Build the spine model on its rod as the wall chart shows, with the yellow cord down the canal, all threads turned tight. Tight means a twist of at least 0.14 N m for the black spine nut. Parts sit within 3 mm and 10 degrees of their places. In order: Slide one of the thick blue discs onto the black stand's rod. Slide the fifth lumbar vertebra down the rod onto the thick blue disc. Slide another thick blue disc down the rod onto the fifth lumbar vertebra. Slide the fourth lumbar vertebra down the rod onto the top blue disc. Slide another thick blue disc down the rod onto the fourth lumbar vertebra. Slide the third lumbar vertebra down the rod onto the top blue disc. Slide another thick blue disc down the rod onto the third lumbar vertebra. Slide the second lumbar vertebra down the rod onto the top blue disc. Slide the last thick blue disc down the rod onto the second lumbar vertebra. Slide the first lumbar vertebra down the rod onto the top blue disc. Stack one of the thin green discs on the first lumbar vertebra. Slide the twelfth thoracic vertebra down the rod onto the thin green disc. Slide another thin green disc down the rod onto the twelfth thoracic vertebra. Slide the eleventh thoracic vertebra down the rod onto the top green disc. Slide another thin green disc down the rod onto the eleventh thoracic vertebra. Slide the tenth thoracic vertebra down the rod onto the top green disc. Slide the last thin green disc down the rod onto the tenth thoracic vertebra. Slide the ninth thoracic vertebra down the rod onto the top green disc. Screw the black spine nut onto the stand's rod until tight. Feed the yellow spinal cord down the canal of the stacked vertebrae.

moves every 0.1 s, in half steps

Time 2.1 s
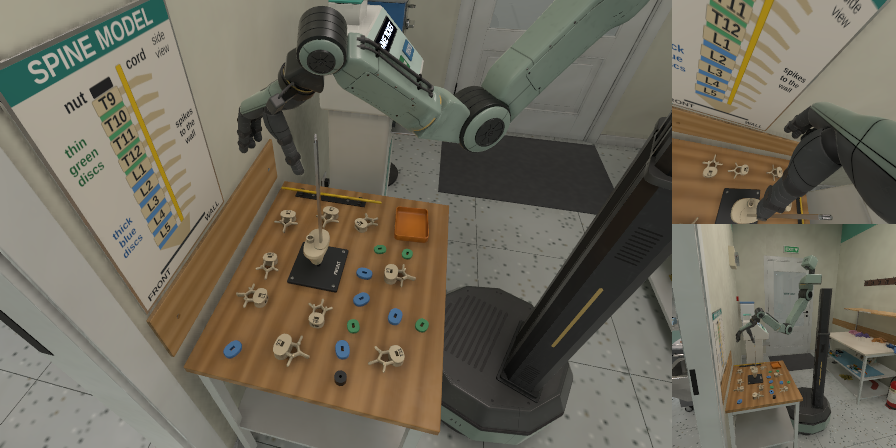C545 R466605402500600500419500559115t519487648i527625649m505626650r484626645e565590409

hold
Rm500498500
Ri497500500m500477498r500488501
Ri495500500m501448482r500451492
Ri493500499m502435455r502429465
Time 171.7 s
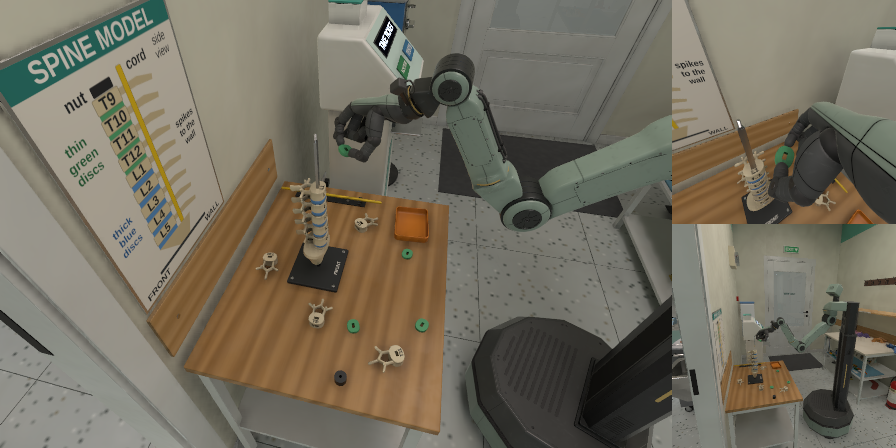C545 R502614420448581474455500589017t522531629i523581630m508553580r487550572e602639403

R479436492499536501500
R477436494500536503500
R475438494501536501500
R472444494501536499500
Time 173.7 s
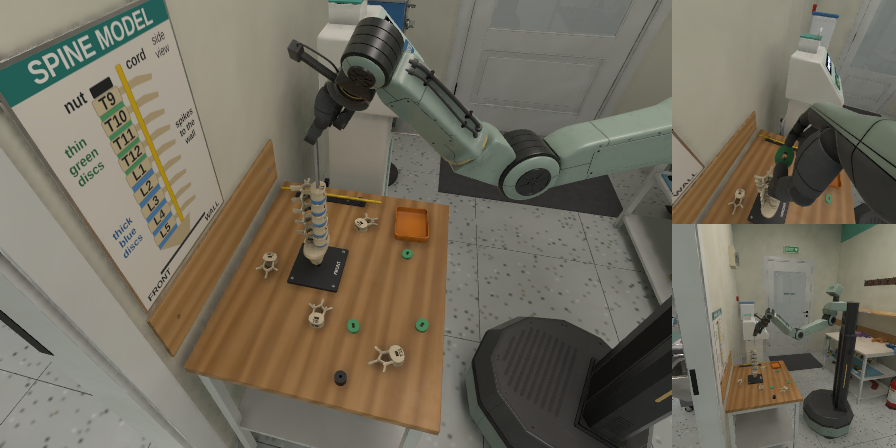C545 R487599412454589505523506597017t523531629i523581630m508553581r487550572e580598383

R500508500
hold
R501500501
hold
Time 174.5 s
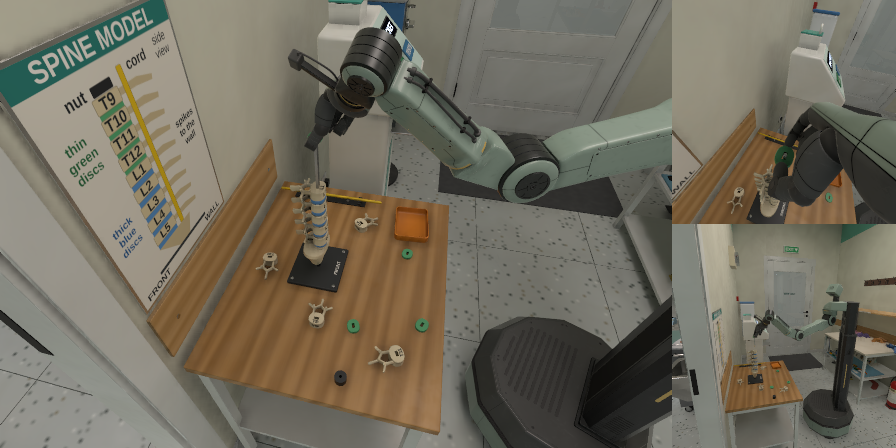C545 R487602412455589505523506597017t523531629i523581630m508553581r487550572e581600383

R500526500
R500540500
R500554500
R500566500
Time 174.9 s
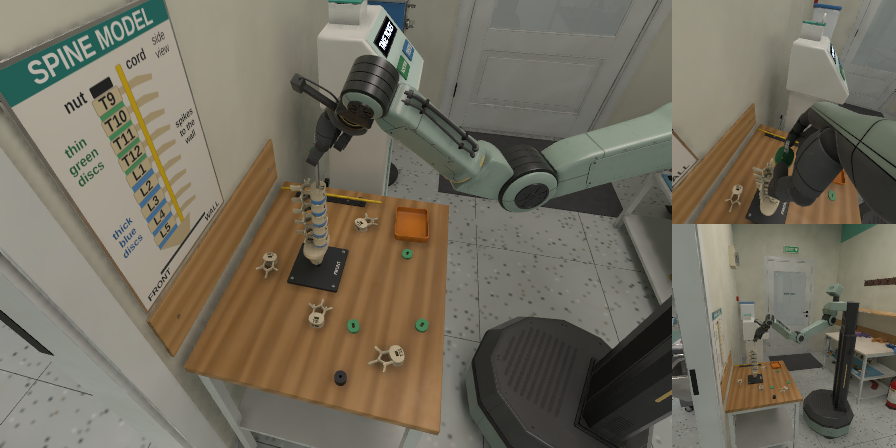C545 R487613412455589505523506597017t523531629i523581630m508553581r487550572e582606384

R500574500
R500576500
R500570500
R500556500
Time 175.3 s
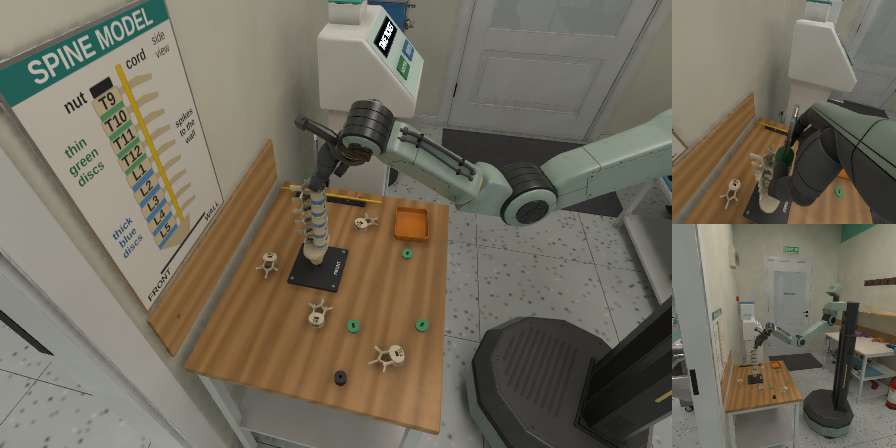C545 R487629412455589505523506597017t523531629i523581630m508553581r487550572e586616384

R500538500t500502499i500498500m500500501
R500520500t500501500i500499500
R500508500t500499500i500501500m500500499
Rm500500499
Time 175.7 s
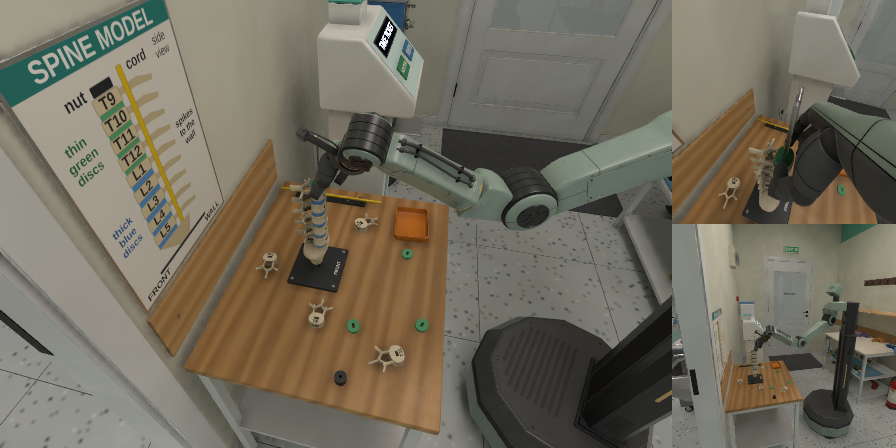C545 R487633412455589505523506597018t523530629i523582631m508553581r487550572e588619384

Rt500498500i500501500
Ri500501500
Rt500498500i500502500
hold
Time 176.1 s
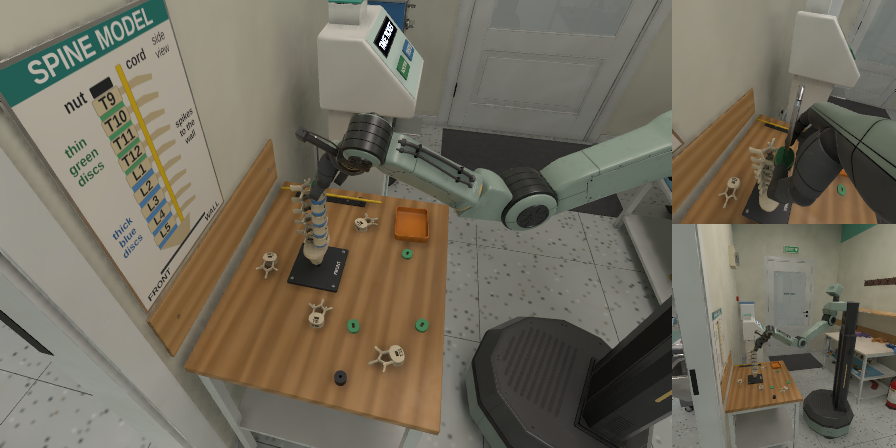C545 R487633412455589505523506597021t522528629i523584631m508553581r487550572e588619384

Rm500500503r500499502
R503498500m500500506r500499505
R521492496m500500507r500499505
R541486494500498500500t500499500i500502500m500500505r500500504
R552498503503490500500t499495500i499505500m500500503r500500503
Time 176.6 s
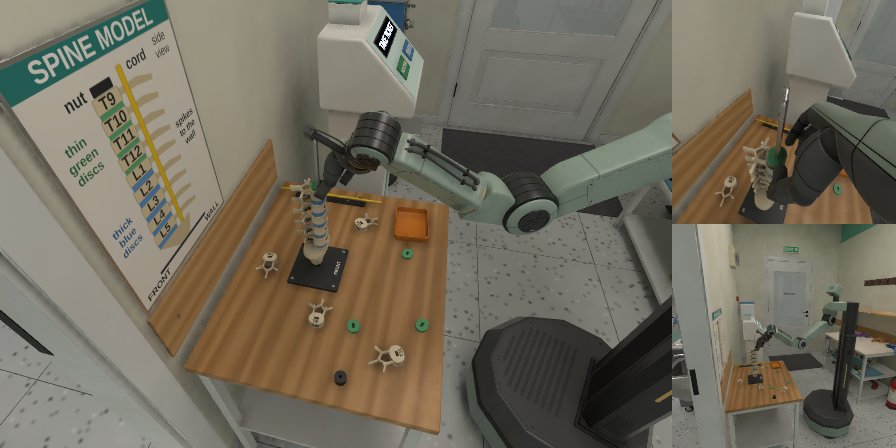C545 R492631411455589504522506597022t522528629i523585631m508552588r487549578e590622384

R556520518503482500500t499494502i499506502
R549552536503476494500
R539576552503470489500i499502501
R533584557503468486500
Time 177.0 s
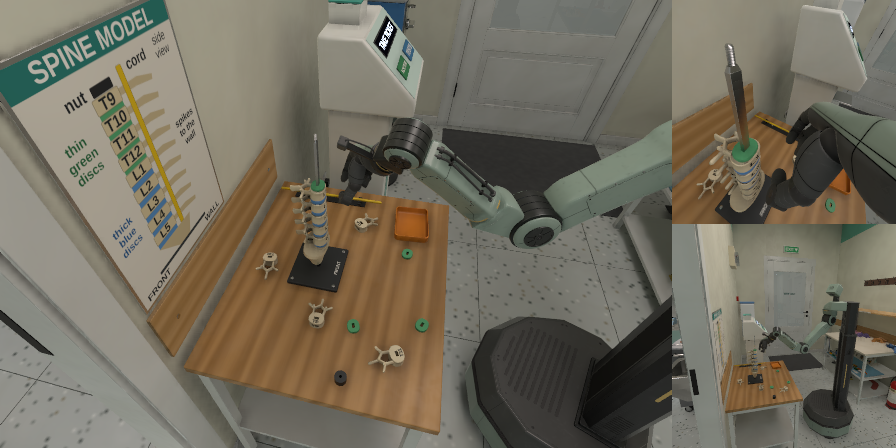C545 R503641418458591498504504600030t522522631i522590632m508552589r487549580e601639389

R531584556503470486500
R533582554505470487500
R533584554506470486500
R533582554506472486500
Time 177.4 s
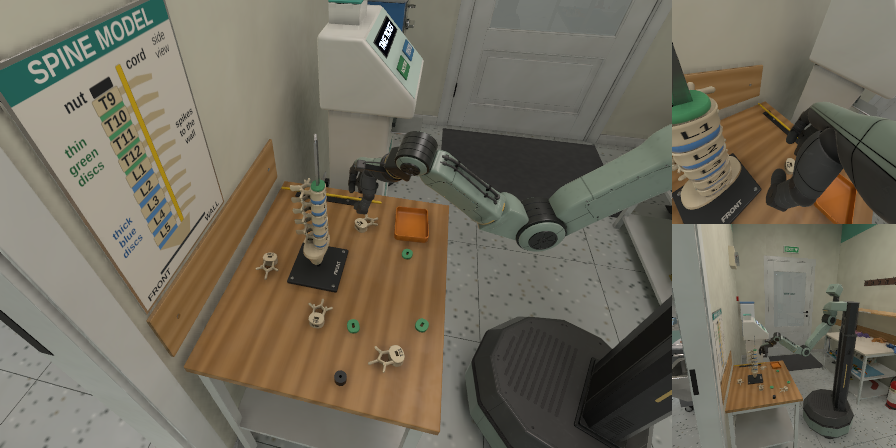C545 R510660430469595493480501598031t522522631i521591632m508552589r487549580e612650398

R533582552506472486500
R534582550507470487500
R534582550509472489500
R533578549509474489500
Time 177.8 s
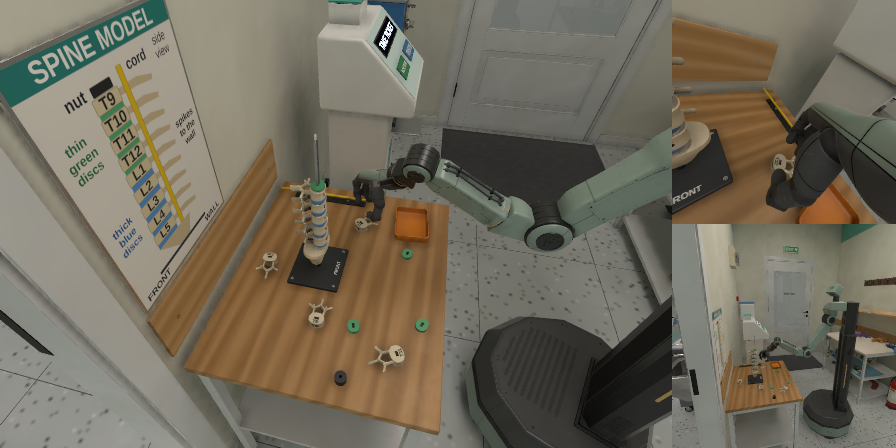C545 R518679442481598492458499591031t522522631i521591632m508552589r487549580e623658403

R530572543509476489500
R523556536507480493500
R518538524504488496500
R508518511503494497500
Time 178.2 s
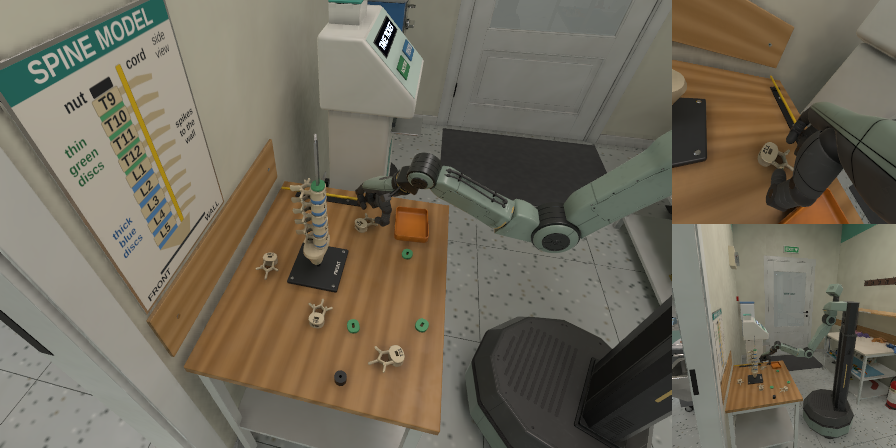C545 R524692450489599495445498584031t522522631i521591632m508552589r487549580e630661406

hold
hold
hold
hold
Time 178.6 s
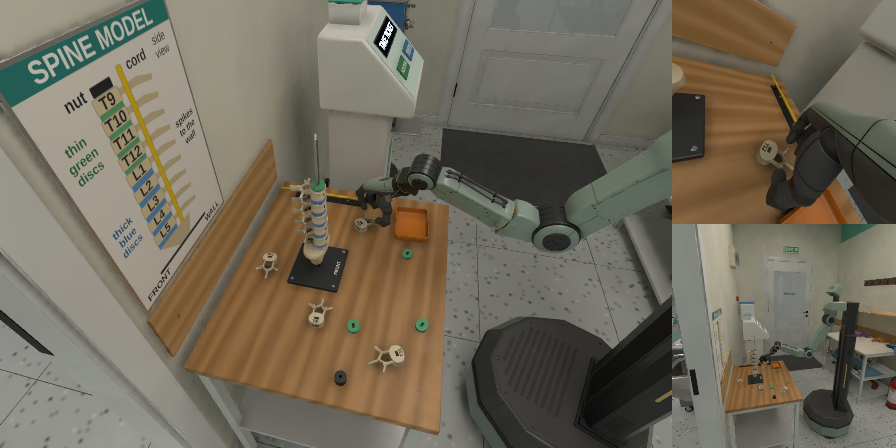C545 R524692450489599496444498583031t522522631i521591632m508552589r487549580e630661406

R484512501
R467524504500502500500
R466536505
R473542504500502503500
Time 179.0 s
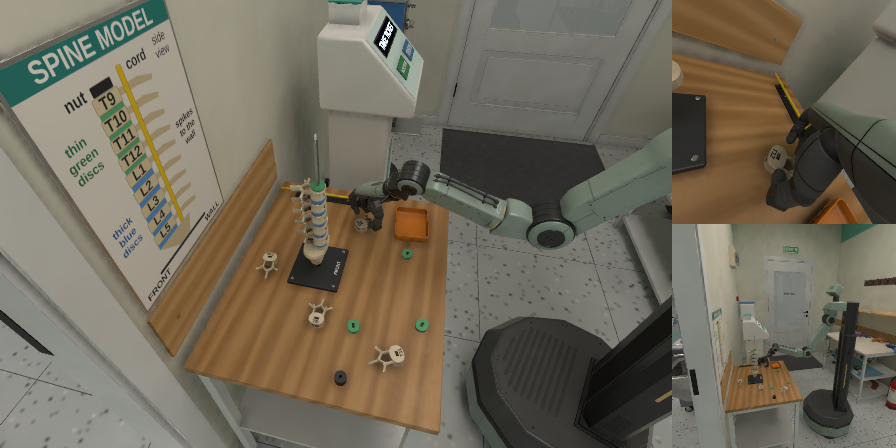C545 R518699451489599496445498584031t522522631i521591632m508552589r487549580e626659406

R487540501500502503500
R497530500t500502498i500499498
R500518500t501505498i501495498
R500510500t501508498i501492499
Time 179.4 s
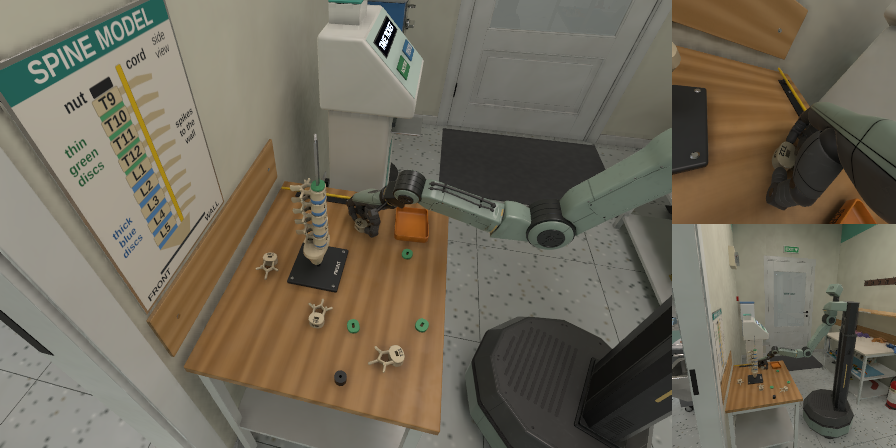C545 R517704451489599496446497584026t522525629i522588630m508552589r487549580e626659406

Rt500504500i500500499
Rt500501499i500499499m500500499r500500499
Rt500503498i500497498m500500496r500500496
Rt500504498i501493498
Rm500500496r500500496
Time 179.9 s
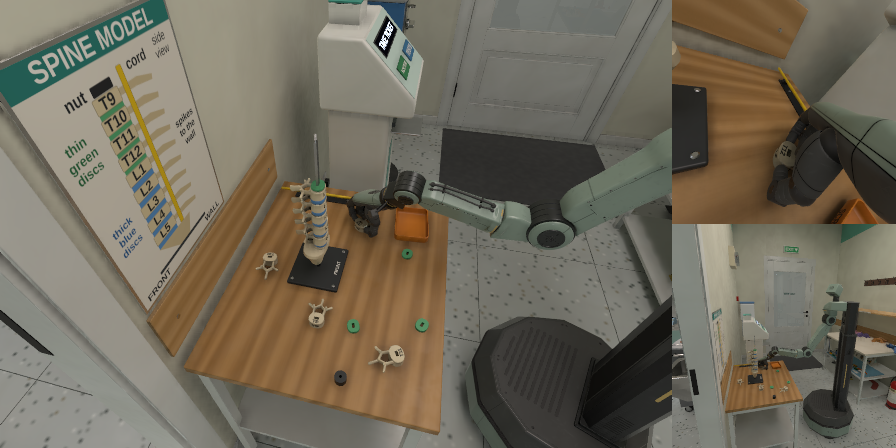C545 R517705451488599496446497584023t522527628i522586630m508552586r487549576e626659406

Rt501507499i501493499m500500496r500500497
Rm500500496r500500497
Rm500500496r500500497
R500498500t501508498i501493498m500500496r500501497
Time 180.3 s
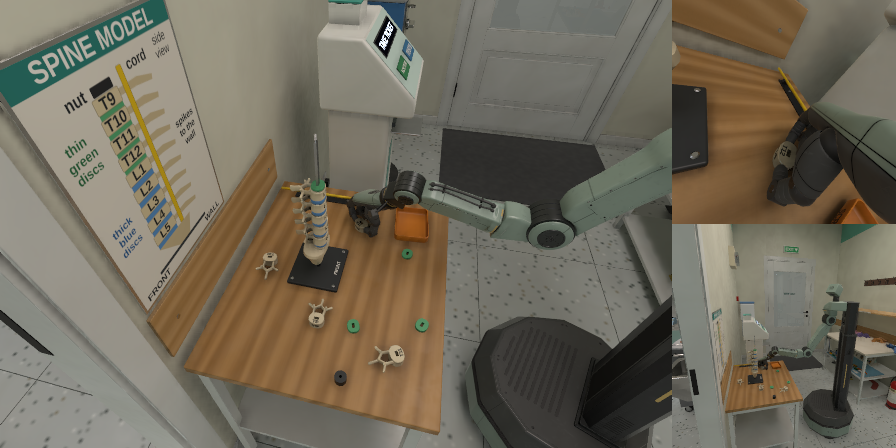C545 R517705451488599496446497584022t522527629i522585630m508553581r487549573e626659406

R500488500r500501497
R500474500m500500497r500501497
R500452500
R501436499500498500500m500501498r500501498
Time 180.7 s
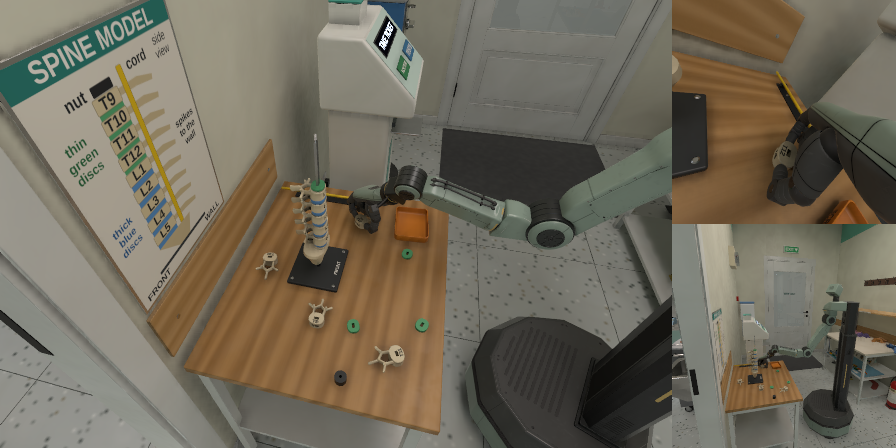C545 R517699451488599496446497584022t522527629i522585630m508553578r487550569e625658406

R500436492499486499500
R500446486499472499500
R500466483499464499500m500501499r500501499
R502488479499462499500
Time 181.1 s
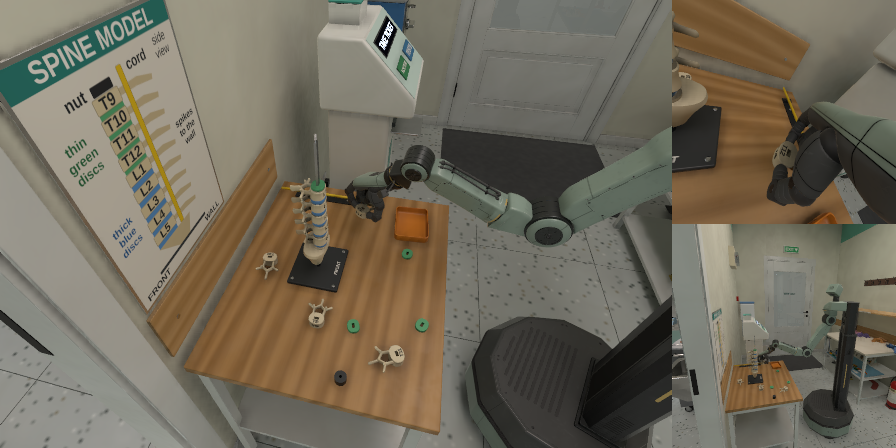C545 R517687448490599493431498573023t522527629i522585630m508554576r487551568e625658408

R502500479500462500500
R502506479500462500500
R503510477499462499500
R505510476499462499500
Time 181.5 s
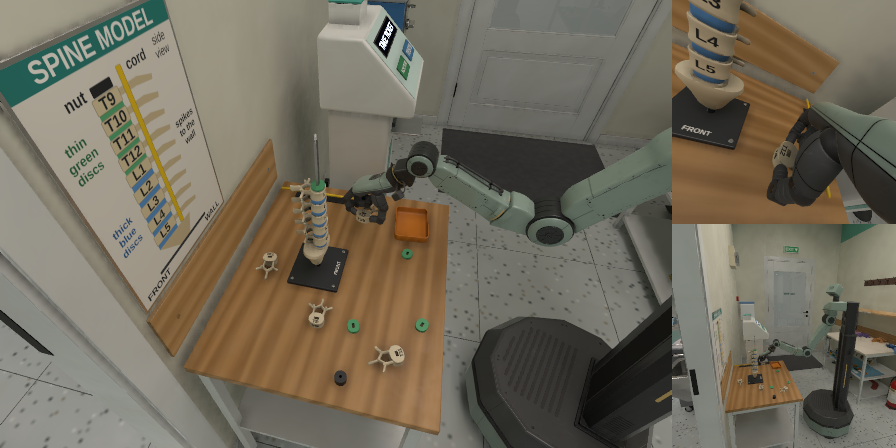C545 R518688443493599491413498549023t522527629i522585630m508554576r487552567e627659409

R505510476499464501500
R503512477499464501500
R503510477499462499500
R503508477499462499500
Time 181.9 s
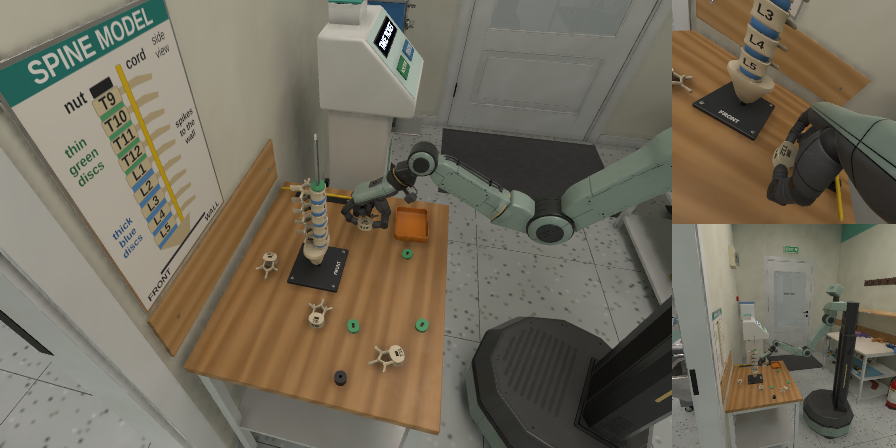C545 R519691437496599489402499522023t522527629i522585630m508554576r487552567e628659411

R505506476499464501500
R506504475499464501500
R505500476500462500500
R503498477499462499500
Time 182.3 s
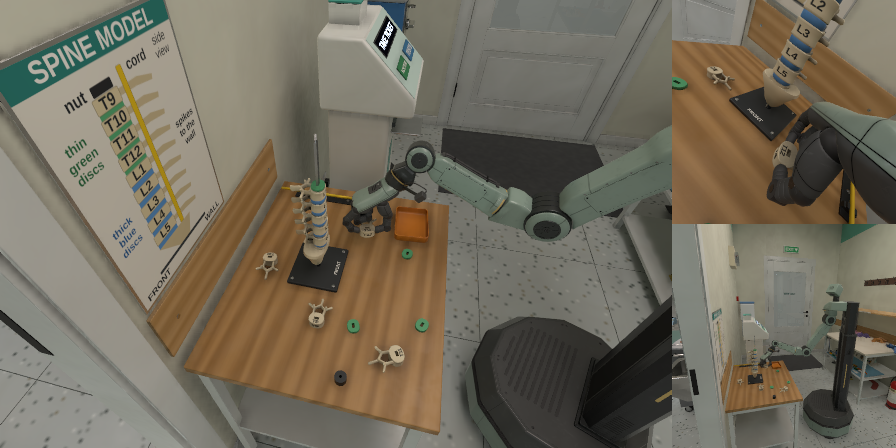C545 R520692432499599489400498493023t522527629i522585630m508554576r487552567e627658413

R505496476499462499500
R506496477500462500500
R506496477499464501500
R505496476497464500500
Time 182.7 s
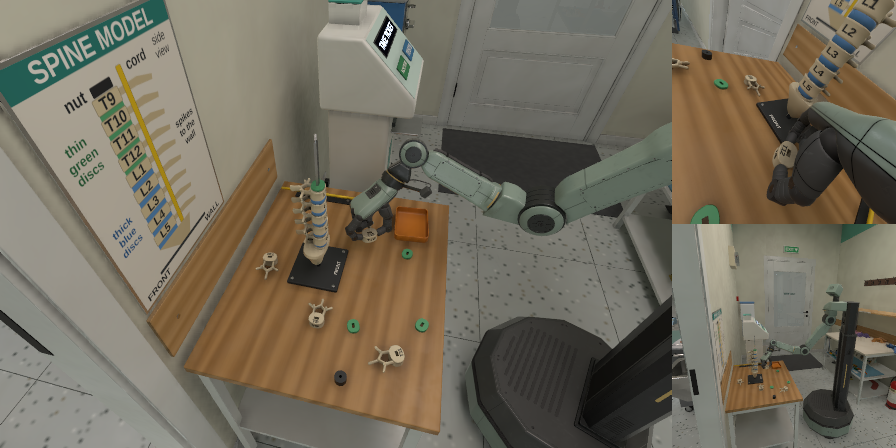C545 R521691426502599489407498464023t522527629i522585630m508554576r487552567e623655415

R506498475499462499500
R506500475499462499500
R508502476499464499500
R508502476499464501500
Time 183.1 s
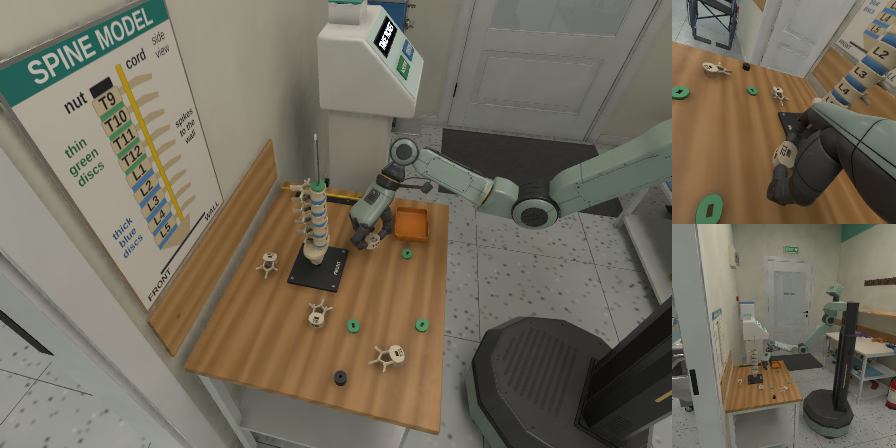C545 R523691421506599490421498439023t522527629i522585630m508554576r487552567e618651416

R509508475499462501500
R508514476500464500500
R506536483499474499500
R503554492499486499500
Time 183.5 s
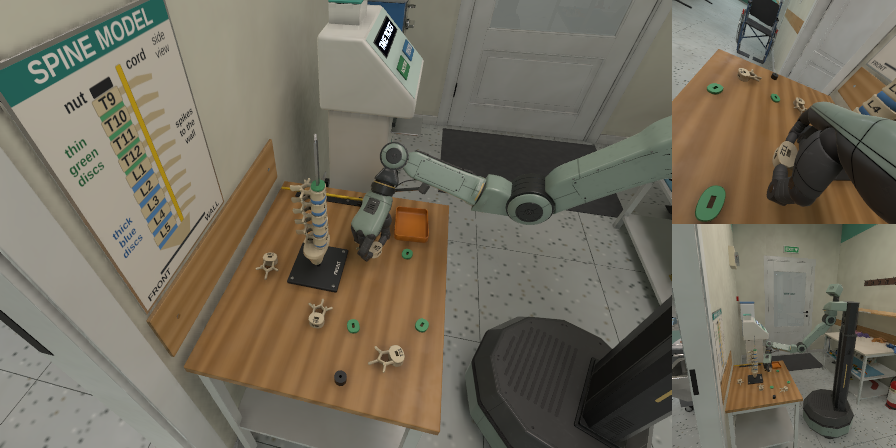C545 R525696416508599491439497421023t522527629i522585630m508554576r487552567e614647417

R502552496
R501538499t500505499i501494499
R500522500t500502500i500498500
R500510500t500499500i500501500
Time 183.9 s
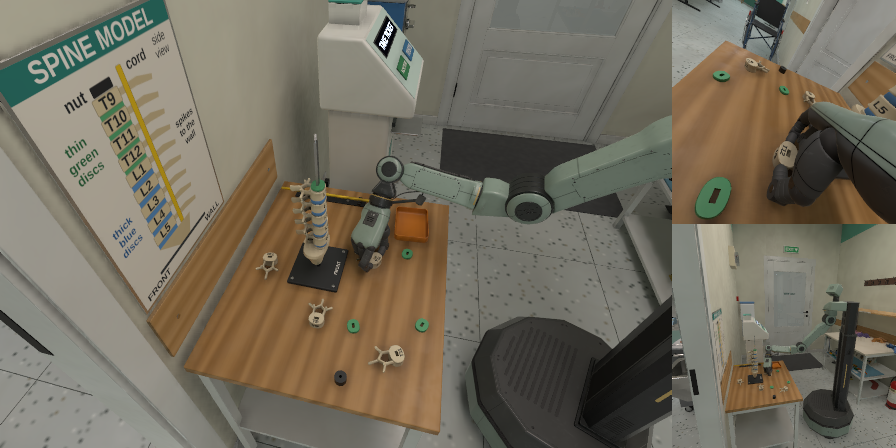C545 R525705415508599491441497419023t522527629i522585631m508554576r487552567e614647417

hold
Rt500499500i500501500
Rt500499500i500501500
Rt500496500i500503500
Ri499504500
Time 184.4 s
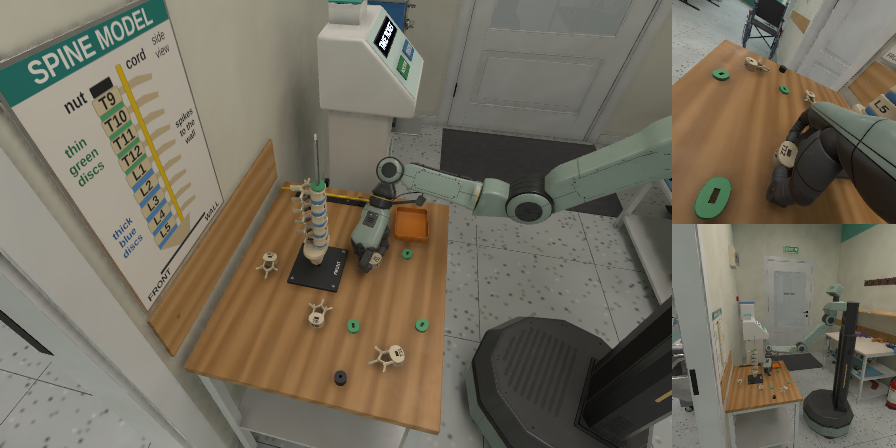C545 R525705415508599491441497419027t522525629i522588630m508554576r487552567e614647417

Ri500502500m500500501r500499501
R500496500i500501500m500499506r500498506
R500476500m500498509
R500454500t499499502i499501502m500498509r500499506
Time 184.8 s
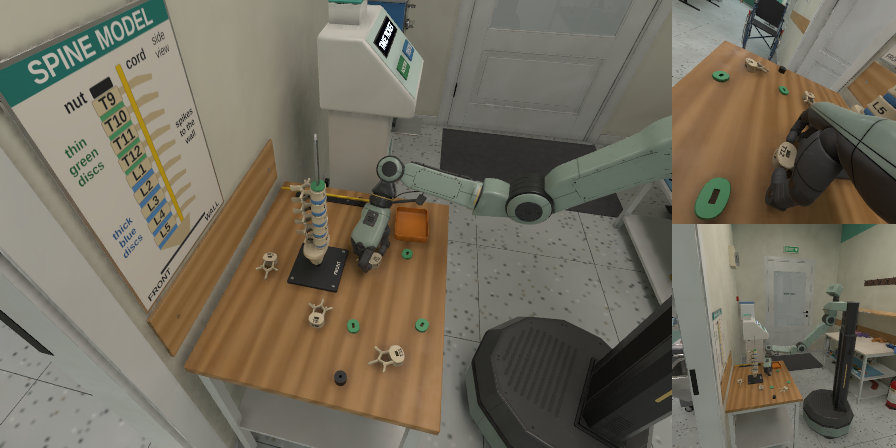C545 R525703415508599491441497419030t522522629i522590630m508553581r487550572e614647417

R500442500500508500500m500500507r500499507
R499446499499518499500m500500505r500499506
R497468497497528497500
R497490497499534496500m500500502r500500502
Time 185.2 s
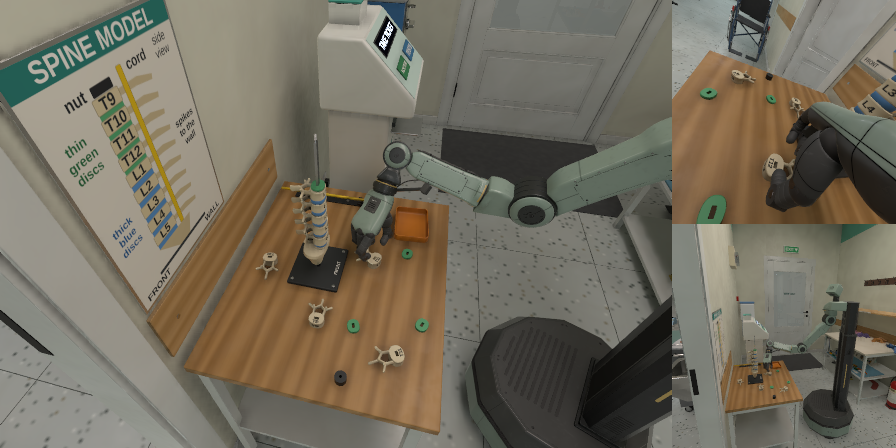C545 R524692415507599489431497428031t521521631i521591632m508552589r487548579e616650416

R499504496499536496500
R496508496497538497500
R496508496496538498500
R497504497496536498500
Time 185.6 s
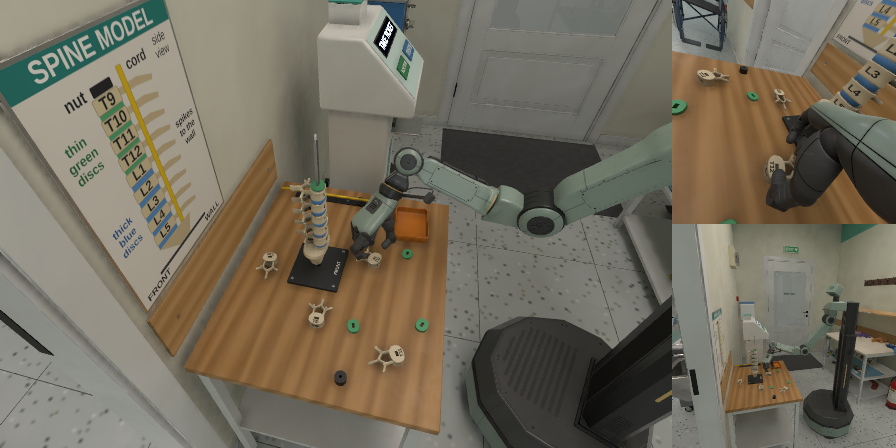C545 R524693414506599485413498451031t521521631i521591632m508552589r487549580e622655412

R497502497497536497500
R497502497497536497500
R500500497497536500500
R499498499497536500500
